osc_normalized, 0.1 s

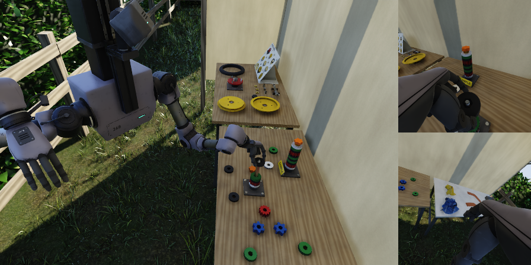R 288 -345 1393, 0 0 -100, 100 0 0, 96, tips 15 -12 123, 26 105 124, 5 106 125, -16 106 122, -40 102 103. L 497 427 1028, 45 -3 -89, 3 -100 5, 33, tips 14 -12 124, 23 -76 125, 5 -45 62, -12 -43 55, -28 -40 51. Base. Camera 883 -375 1867, -56 55 -62, 70 71 0

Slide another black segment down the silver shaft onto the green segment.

[0.000, 0.000, 0.000, 0.000, 0.000, 0.000, -1.00, 0.000, 0.000, 0.000, 0.000, 0.000, 0.000, 0.000, 0.000, 0.000, 0.000, 0.000, 0.000, 0.000, 0.000, 0.000, 0.002, 0.000, -0.088, 0.000, 0.000, 0.000, 0.63, 0.000, 0.000, 0.000, 0.000, 0.000, 0.000, 0.000, 0.000, 0.000, 0.000, 0.000, 0.000, 0.000, 0.000, 0.000, 0.000, 0.000, 0.000]
